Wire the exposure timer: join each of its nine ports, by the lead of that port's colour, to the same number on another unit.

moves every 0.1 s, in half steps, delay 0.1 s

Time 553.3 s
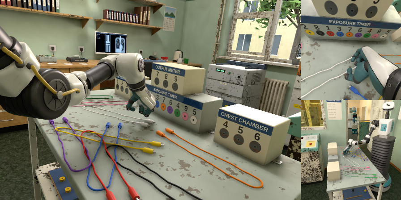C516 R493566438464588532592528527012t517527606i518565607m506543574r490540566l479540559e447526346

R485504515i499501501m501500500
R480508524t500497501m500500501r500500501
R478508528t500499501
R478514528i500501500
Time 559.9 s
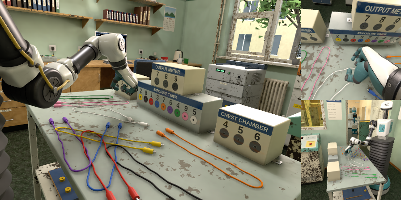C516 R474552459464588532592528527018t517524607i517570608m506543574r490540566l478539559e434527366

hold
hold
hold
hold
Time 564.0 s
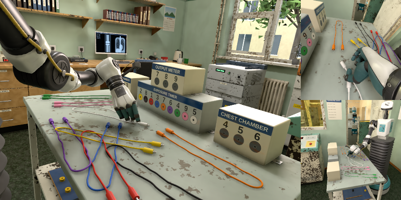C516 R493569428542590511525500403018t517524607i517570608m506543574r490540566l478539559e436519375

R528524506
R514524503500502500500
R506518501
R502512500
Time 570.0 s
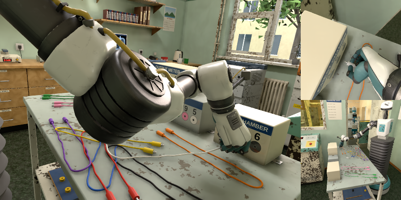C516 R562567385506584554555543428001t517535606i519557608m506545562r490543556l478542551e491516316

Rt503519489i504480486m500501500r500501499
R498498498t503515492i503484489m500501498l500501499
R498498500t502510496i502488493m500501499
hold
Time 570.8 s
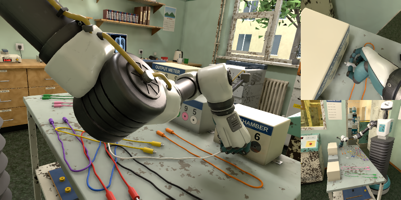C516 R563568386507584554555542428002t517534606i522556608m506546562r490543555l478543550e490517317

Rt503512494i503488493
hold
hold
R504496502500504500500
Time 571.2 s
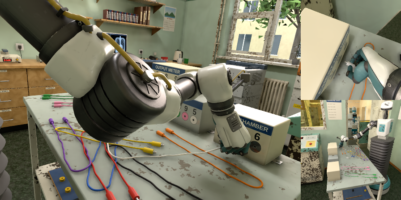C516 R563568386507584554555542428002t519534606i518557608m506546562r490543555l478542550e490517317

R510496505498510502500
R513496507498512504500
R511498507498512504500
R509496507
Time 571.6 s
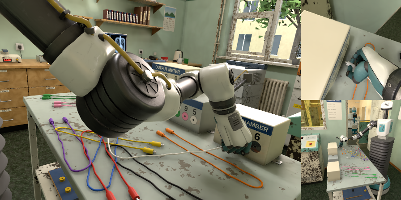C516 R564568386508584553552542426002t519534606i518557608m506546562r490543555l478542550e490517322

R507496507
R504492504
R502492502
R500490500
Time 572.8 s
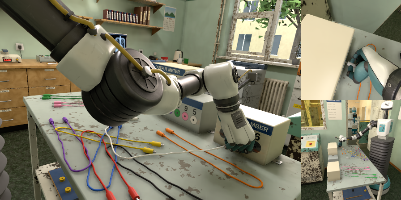C516 R567568388509585552548542423001t517535606i518557608m506545563r490543556l478542551e489516328

Rt505523484i506477482
R513490515
hold
hold
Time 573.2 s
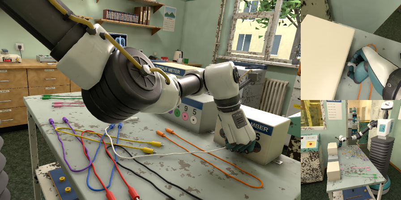C516 R568568388509585552548542423000t515536605i518557608m506545563r490543556l478542551e489516330

hold
R505490510
R499492506502498498500
R496494500
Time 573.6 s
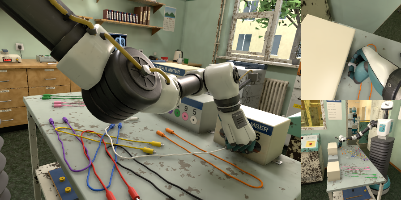C516 R568568388509585552548542423000t514536605i518558608m506545563r490543556l478542551e489516330

R490494495
R487496493
R485498489
R487498491t504520488i505479486m500501499r500500499
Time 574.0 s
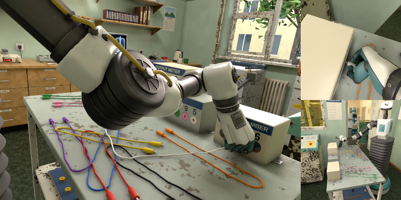C516 R567568388510584553549542424000t516536605i518557608m506545563r490543556l478542551e490516325

Rt503516491i504483489m500501498r500501498l500501499
Rt502511494i503487493
Ri503488493r500500499
Rm500500501
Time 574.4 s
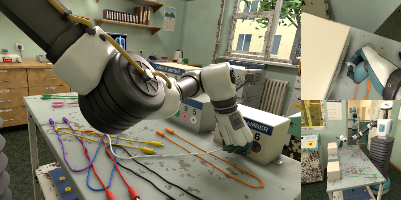C516 R565568386509584553549542424001t517535606i518557608m506546561r490544555l478542550e490517323

hold
R500494500502498498500
R502492500504494496500
R502492502505492492500t501511494r500500501l500499501
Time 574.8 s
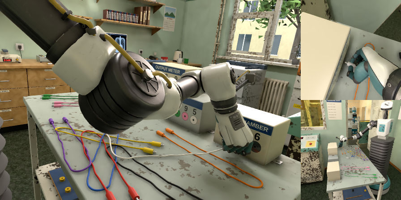C516 R565568387509584553549542424002t516535606i518557608m506546562r490543555l478543550e490517323

R502494504505492492500
R501494506504494494500
R505494506502496496500
R506494504
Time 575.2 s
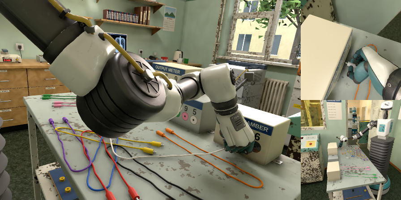C516 R566567387510582556555543428002t516535606i518557608m506546562r490543556l478542551e490517320

R502494502
R500490502
R500490500t503513493i503487492l501500500
R500490500
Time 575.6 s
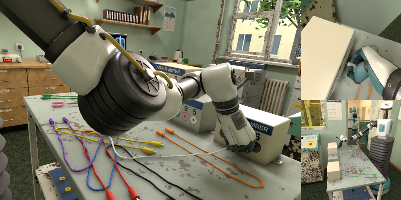C516 R567567388510582556556542429002t515535606i518557608m506546562r490543556l478542551e490516321

hold
Rt503515491i503484490
Rt503518489i504482488
Rt504520487i505480486
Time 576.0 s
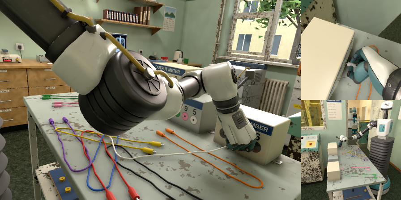C516 R568566388510582556556542429002t515535606i518557608m506546562r490543556l478542551e490516321

Rt504522486i504478484
R498496500t505524484i505477482
R500500502
R500502504t505524483
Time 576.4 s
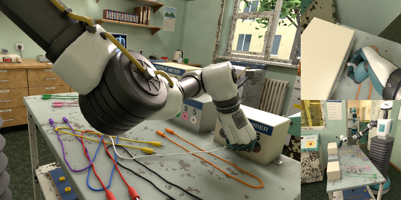C516 R568566388510582556556542429001t515535606i519557609m506546562r490543556l478542551e490516321

R503500506500508502500
R505498508497514506500t505522485i505478483
R509494513496514506500i505477483
R511494513t506523484i505477482
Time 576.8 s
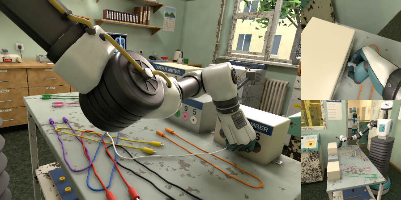C516 R568567389511582556552543426001t513536605i519557608m506546562r490543556l478542551e490516325

R511494513500504500500t507523484
R511494513
hold
hold
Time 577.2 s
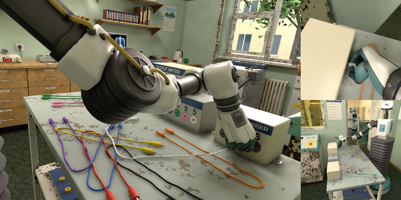C516 R569567389512583554548542423000t511536605i519557608m506546562r490543556l478542551e489516330

hold
hold
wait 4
R509492515498506500500
R507492517498514502500
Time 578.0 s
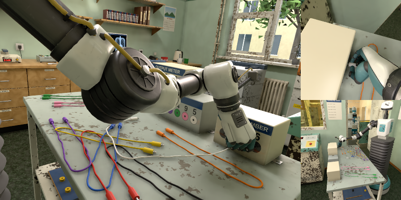C516 R569567389513583554547542423000t511537605i519557608m506546562r490543556l478542551e489516330

R506490519498518504500
R506490519498516504500
R506490519
R508490519500504500500
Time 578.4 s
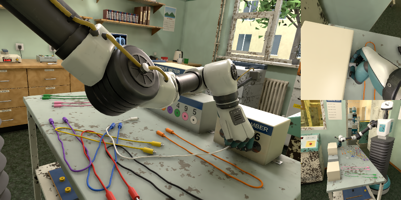C516 R569567390516585550537541417000t510537604i519557608m506546562r490543556l478542551e489515336

hold
hold
hold
hold
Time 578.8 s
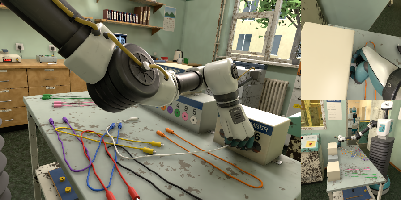C516 R570567390517585549535541416000t510537605i519557608m506546562r490543556l478542551e489514338

hold
hold
R497494508
R490496503
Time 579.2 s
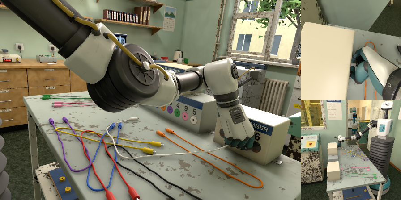C516 R570567390517585549535541416000t510537605i519557608m506546562r490543556l478542551e489514338

R490496503
hold
hold
R496494500500500500500
hold
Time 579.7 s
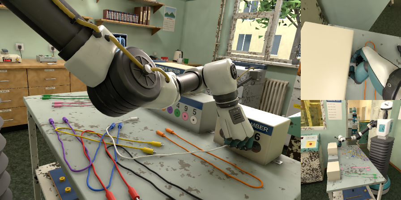C516 R569567390517585549536541416000t512537605i519557608m506546562r490543556l478542551e489515336

hold
hold
R496496498
hold
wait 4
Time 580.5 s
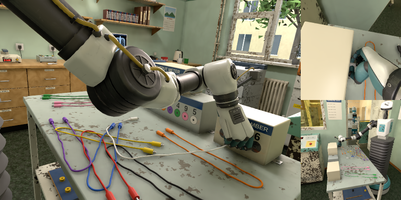C516 R569567390517585549536541416000t512536605i519557608m506546562r490543556l478542551e489515336

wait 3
Rt504513492i502486491
Rt500501499i500498499
Rt500498500i500502500
Rt500496500i499504500
Rt501492501i499507499m500499502r500499502l500499501
R498496500t503492502i498507499m500499506r500498503l500498504
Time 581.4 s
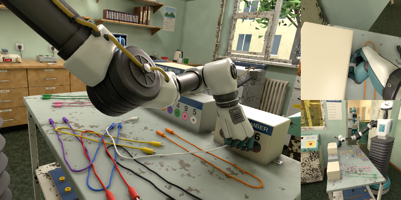C516 R569567390517585549536541416005t512533605i519560608m506546562r490543556l478542551e489515335

Rt504496501i498504500r500498507l500499503
Rt504500500i499501500m500500506r500500505l501499505
Rm500500506r500499503
Rm500499505r500500502l500500503
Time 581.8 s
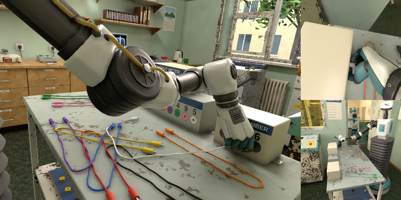C516 R569567390517585549536541416013t516528607i517566608m506545568r490541562l478540554e489515336

Rt501501500m500499504r500500502l500500502
R498496498t502501500m500500502r500500502
R496496500m500500502r500500502l500500501
R494494501l500500501
R492484497500496500500m500500502r500499501
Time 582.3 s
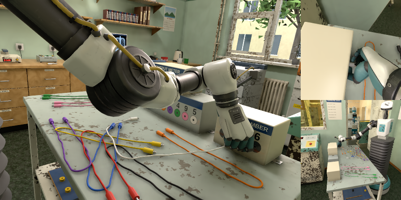C516 R569566390517585549536541416011t517529606i517566608m506544574r490541565l478540558e489515335

R491466485500492500500r500499501
R486448475498482498500
R474438474494468496500t499499500m500500499l501499501
R463448487493450491500
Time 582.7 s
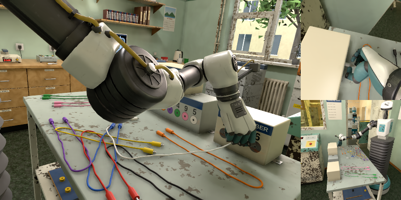C516 R567560387514586550543540419010t518529606i517566608m506543575r490540566l478540559e491515328

R457472510491436489500
R455494530491428487500
R456500540493426487500
R456500540495426486500
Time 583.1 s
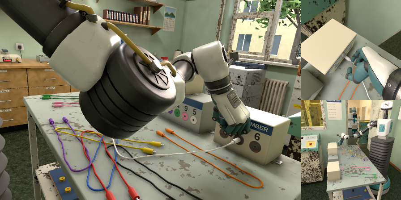C516 R558555390499588547577531444011t517529606i517566608m506543574r490540566l479539560e492514315

R457498538497426484500
R457496536499426484500
R457494536503426484500
R457496538505428484500
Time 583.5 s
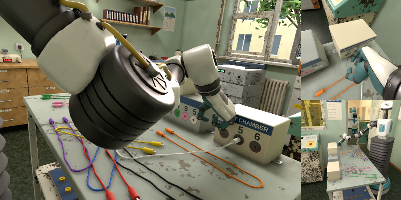C516 R551556397487590542596522483011t517529606i517566608m506543574r490540566l479539560e491514310

R455500538505426484500
R455506538507426487500
R457516538509426487500
R459528537511430489500
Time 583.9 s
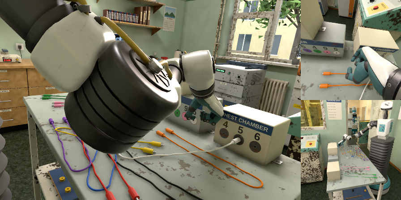C516 R540557405475590535591511539011t517529606i517566608m506543574r490540566l479539560e492513306

R463538533511436491500
R470540528511448493500
R476534520508460495500
R483522513504474496500
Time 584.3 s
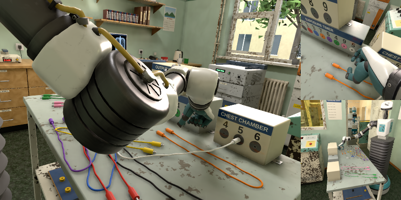C516 R534565411467590529568502573011t517529606i517566608m506543574r490540566l479539560e490516310

R492506505502488498500
hold
hold
hold
R485504509
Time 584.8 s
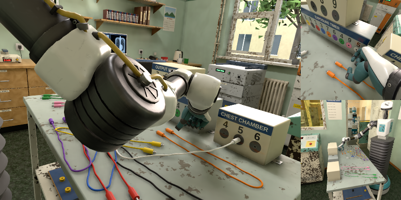C516 R532567412465590527562500579011t517529606i517566608m506543574r490540566l479539560e489517312

R472514518
R462520525
R464522527498500498500
R470524522
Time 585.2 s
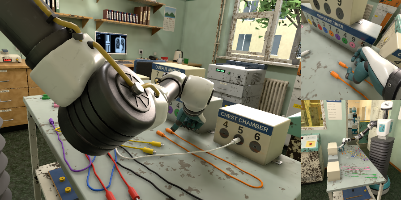C516 R528570415465590527562500579011t517529606i517566608m506543574r490540566l479539560e486521315

R481526512
R490520505
R494512501
R496504502
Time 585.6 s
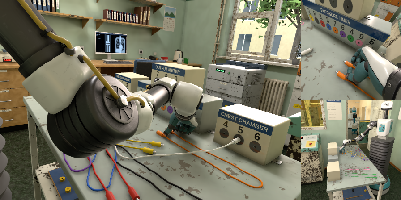C516 R524575418466590527562500579011t517529606i517566608m506543574r490540566l479539560e481525319

hold
hold
hold
Rt500505500i500495500
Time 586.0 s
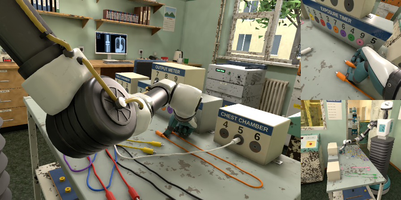C516 R524576418466590527562500579011t517529606i517566608m506543574r490540566l479539560e480525319

hold
Ri501495500
Ri501495500
Rt500501500i500495500
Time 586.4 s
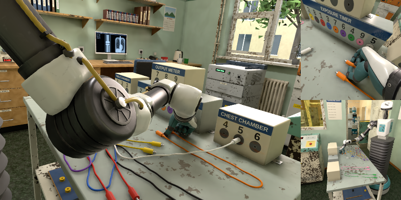C516 R524576418466590527562500579005t517533606i518561608m506543574r490540566l479539560e480525319

Rt501502498i501496498r500500499l500500499
Rt502512493i503488492m500500497r500500497l500500498
Rt503521486i504481485l501500497
Rt503522486i503480485m500500497r500500497
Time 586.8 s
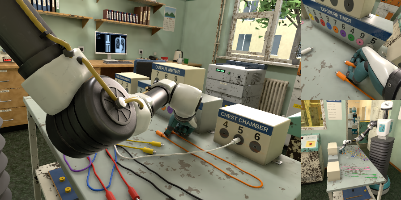C516 R524576418466590527562500579003t517533606i519558608m506543574r490540566l479539559e480525319

Rt504523486i502478484m500500497r500500497l501501497
Rm500500497r500500497
Ri504478485m500500497r500500497l500500498
Rm500500497r500500497l500500498
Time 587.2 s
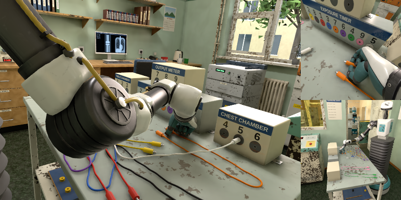C516 R524576418466590527562500579000t517536605i519557607m507544570r490540562l479539556e480525319

hold
Ri505478484m500500497r500501497l500501498
R498492500
R498472498500504502500
R498448498498510502500m500501498r499501499l500501499
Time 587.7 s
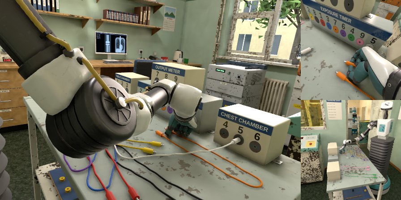C516 R524576418466590527562500579000t517536605i519557607m507544565r491540558l479540553e480525319

R498422500496522504500
R498412504493536507500
R497422506491552511500r500502499l500501499
R499442508491562513500
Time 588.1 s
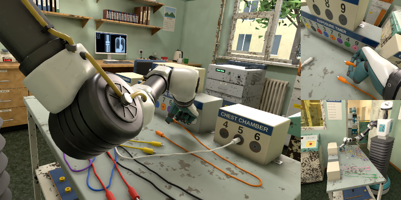C516 R524565418467590529570503572000t517536605i518557607m507544563r490541557l478541552e483523316

R499466508493566515500
R499482508494568518500
R499494508494568520500
R499496508496568520500
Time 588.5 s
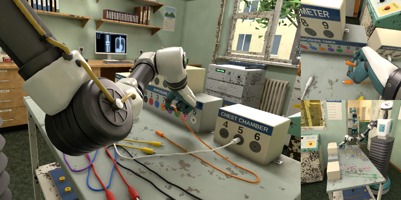C516 R524555420473588538594516531000t517536605i518557607m507545563r490543556l478542551e478527323

R497498508500568518500
R497498506503568516500
R497498506503568516500
R497496508505566516500
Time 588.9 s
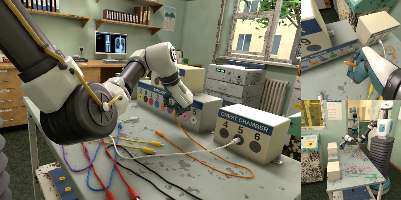C516 R525555422482585549595528486000t517536605i518557607m507545563r490543556l478542551e471530334

R495498508507560517500
R496498506507554513500
R498498502505542508500
R498496502505528506500
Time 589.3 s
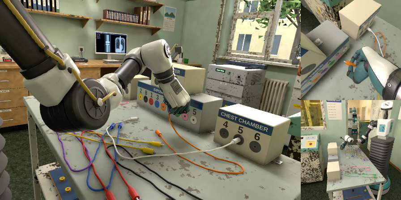C516 R525555424494582556580538453000t517536605i518557607m507545563r490543556l478542551e466529343

R498496500504514502500
hold
hold
R498496500500500500500
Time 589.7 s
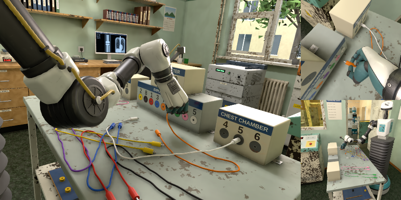C516 R526555424501581559569542441000t517536605i518557607m507545563r490543556l478542551e465529345

hold
hold
hold
B502503499
B506510495
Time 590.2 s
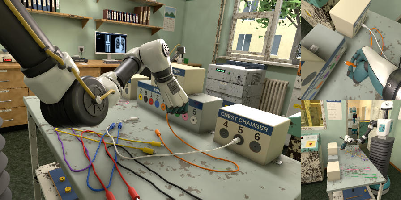C516 R526555424501581559569542441000t517536605i518557607m507545563r490543556l478542551e465529345

B512521489
B519532484
B525542479
B530549475
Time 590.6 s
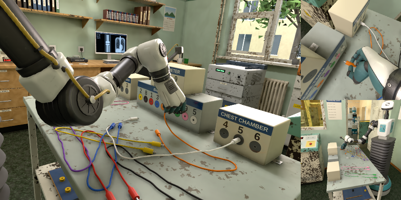C516 R523555426503580559567543439000t517536605i518557607m507545563r490543556l478542551e459529350

B533554473
B535557471
B535558471
B534555472
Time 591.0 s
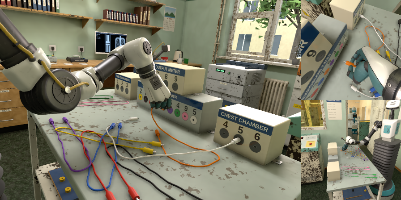C516 R512555435507581559563542434000t517536605i518557607m507545563r490543556l478542551e445529363

B531551474
B527545477
Rt505522486 B522536481
B516526486
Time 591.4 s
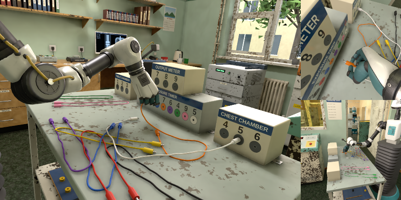C516 R504555445512581558557542430000t517536605i518557607m507545563r490543556l478542551e431529377

B509514492
hold
hold
hold
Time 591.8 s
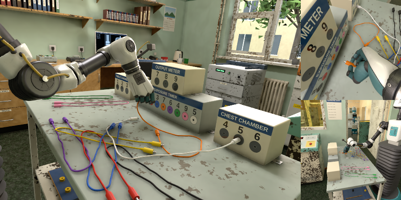C516 R501555448513581558555542428000t517536605i518557607m507545563r490543556l478542551e427529382

hold
hold
hold
hold
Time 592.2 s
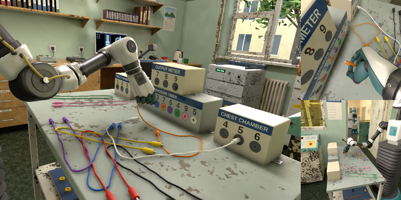C516 R502555447513581558555542428000t518536605i518557607m507545563r490543556l478542551e427529382

hold
hold
hold
hold
